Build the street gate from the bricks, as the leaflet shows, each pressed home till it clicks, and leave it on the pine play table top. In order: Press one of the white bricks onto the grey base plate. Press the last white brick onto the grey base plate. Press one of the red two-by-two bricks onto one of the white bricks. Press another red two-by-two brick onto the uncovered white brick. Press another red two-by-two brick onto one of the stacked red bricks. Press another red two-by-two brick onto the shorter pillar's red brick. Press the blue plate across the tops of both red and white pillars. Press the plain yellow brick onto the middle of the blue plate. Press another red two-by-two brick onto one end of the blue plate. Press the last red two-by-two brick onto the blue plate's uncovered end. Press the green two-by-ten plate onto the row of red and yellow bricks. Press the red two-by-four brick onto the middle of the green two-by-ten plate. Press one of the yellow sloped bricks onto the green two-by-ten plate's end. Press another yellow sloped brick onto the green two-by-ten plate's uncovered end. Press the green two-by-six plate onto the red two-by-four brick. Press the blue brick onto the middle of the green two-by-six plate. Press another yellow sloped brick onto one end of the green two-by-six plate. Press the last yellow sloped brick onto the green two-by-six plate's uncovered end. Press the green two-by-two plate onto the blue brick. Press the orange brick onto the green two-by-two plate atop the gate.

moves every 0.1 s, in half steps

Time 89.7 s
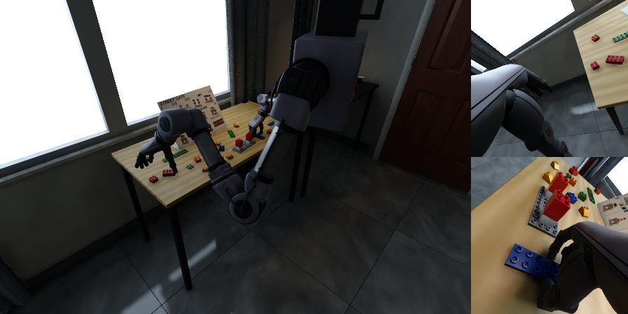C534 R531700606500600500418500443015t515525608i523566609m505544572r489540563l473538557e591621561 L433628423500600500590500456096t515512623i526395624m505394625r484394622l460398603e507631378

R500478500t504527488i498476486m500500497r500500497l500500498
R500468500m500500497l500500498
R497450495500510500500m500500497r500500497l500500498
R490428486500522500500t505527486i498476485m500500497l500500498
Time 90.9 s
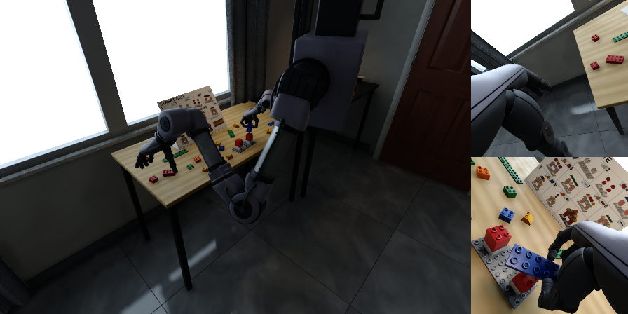C534 R518675585500600500407500537014t514526609i523566610m505545563r488542556l472539551e614629542 L433628424500600500590500456096t515512623i526395624m505394625r484394622l460398603e507631378

R467502452500564500500
R471508458502560500500
R476512463501550498500
R480516470501540498500
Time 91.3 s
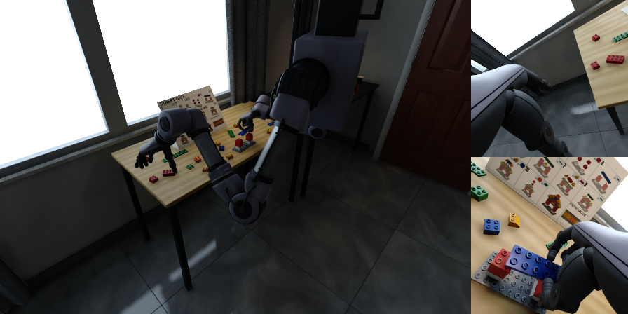C534 R513676576500600500430500571014t514526609i523566610m505545563r488543556l472540551e599641518 L433628423500600500590500456096t515512623i526395624m505394625r484394622l460398603e507632378

R486518479501528498500
R490516486500516498500
R496512493500508500500
hold
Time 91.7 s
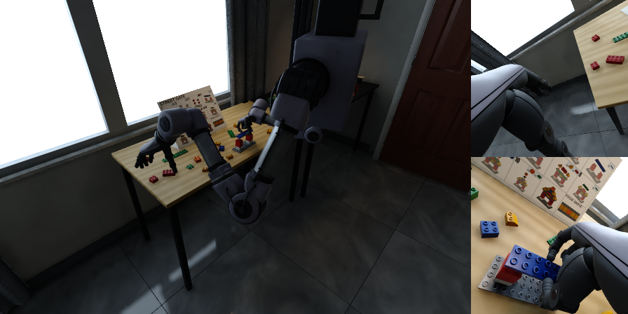C534 R511679573500600500439500579014t514526610i523566610m505545563r488543556l472540551e593642509 L433628424500600500590500456096t515512623i526395624m505394625r484394622l460398603e507631378

hold
hold
R497504503497498495500
R495508505494496491500
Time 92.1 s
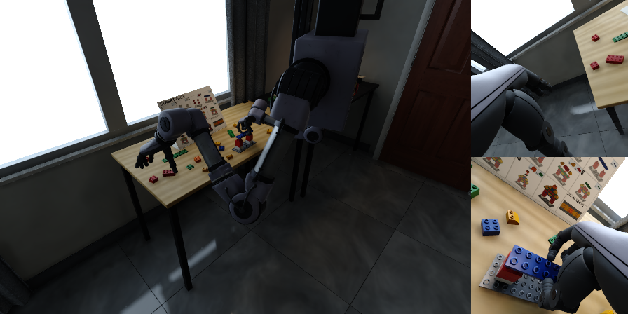C534 R511679573502600498438503578014t514526610i523566610m505545563r488543556l472540551e592642510 L433628423500600500590500456096t515512623i526395624m505394625r484394622l460398603e507631378

R495508505
R499510502
R501510498
R500508498
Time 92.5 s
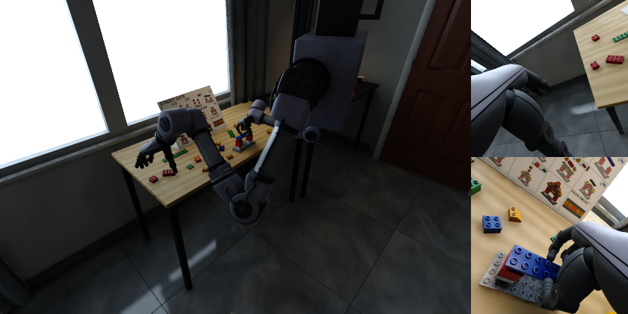C534 R511681574504600497437504578014t514526610i523566610m505545563r488543556l472540551e591642511 L433628423500600500590500456096t515512623i526395624m505394625r484394622l460398603e507631378

R500508500
R500506502
R500506500
R500506500
